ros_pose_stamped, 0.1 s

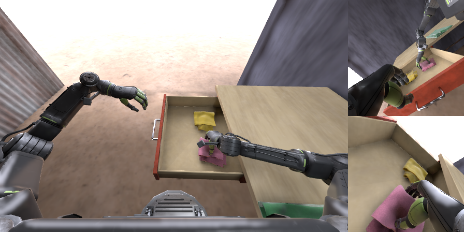R 401 -191 690, -1 1 -100, 100 -2 -1, 77, tips 15 1 125, 21 92 126, 4 93 125, -13 90 121, -28 92 108. L 498 164 879, -1 -44 -90, 3 90 -44, 31, tips 15 -24 124, 21 -70 125, 4 -70 125, -12 -70 121, -28 -72 110. Base. Head 0 49. Camera 99 0 1277, 66 0 -75, 0 -100 0
right_pose: {position: {x: 0.4011, y: -0.1913, z: 0.6896}, orientation: {x: -0.714, y: -0.700, z: 0.000, w: 0.006}}
right_gripper: {position: 0.0769}
right_thumb: {thumb_x: 0.0147, thumb_y: 0.0005, thumb_z: 0.1247}
right_index: {index_x: 0.0208, index_y: 0.0922, index_z: 0.1257}
right_middle: {middle_x: 0.0042, middle_y: 0.0927, middle_z: 0.1253}
right_ring: {ring_x: -0.0126, ring_y: 0.0902, ring_z: 0.1211}
right_little: {little_x: -0.0279, little_y: 0.0916, little_z: 0.1084}
left_pose: {position: {x: 0.4984, y: 0.1635, z: 0.8789}, orientation: {x: -0.017, y: -0.975, z: 0.223, w: 0.001}}
left_gripper: {position: 0.0312}
left_thumb: {thumb_x: 0.0149, thumb_y: -0.0237, thumb_z: 0.1245}
left_index: {index_x: 0.0208, index_y: -0.0698, index_z: 0.1252}
left_middle: {middle_x: 0.0039, middle_y: -0.0701, middle_z: 0.1252}
left_ring: {ring_x: -0.0124, ring_y: -0.0702, ring_z: 0.1214}
left_little: {little_x: -0.0277, little_y: -0.0725, little_z: 0.1095}
base: {forward: 0.0000, left: 0.0000, turn_left: 0.000}
head: {pan: 0.000, tilt: 0.850}

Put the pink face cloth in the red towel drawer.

right_pose: {position: {x: 0.4021, y: -0.1922, z: 0.6886}, orientation: {x: -0.714, y: -0.700, z: -0.002, w: 0.003}}
right_gripper: {position: 0.0734}
right_thumb: {thumb_x: 0.0147, thumb_y: 0.0035, thumb_z: 0.1247}
right_index: {index_x: 0.0209, index_y: 0.0924, index_z: 0.1257}
right_middle: {middle_x: 0.0042, middle_y: 0.0918, middle_z: 0.1253}
right_ring: {ring_x: -0.0126, ring_y: 0.0878, ring_z: 0.1211}
right_little: {little_x: -0.0279, little_y: 0.0908, little_z: 0.1089}
left_pose: {position: {x: 0.4986, y: 0.1633, z: 0.8789}, orientation: {x: -0.017, y: -0.975, z: 0.223, w: 0.001}}
left_gripper: {position: 0.0315}
left_thumb: {thumb_x: 0.0148, thumb_y: -0.0237, thumb_z: 0.1247}
left_index: {index_x: 0.0205, index_y: -0.0701, index_z: 0.1258}
left_middle: {middle_x: 0.0039, middle_y: -0.0699, middle_z: 0.1251}
left_ring: {ring_x: -0.0125, ring_y: -0.0697, ring_z: 0.1219}
left_little: {little_x: -0.0278, little_y: -0.0726, little_z: 0.1095}
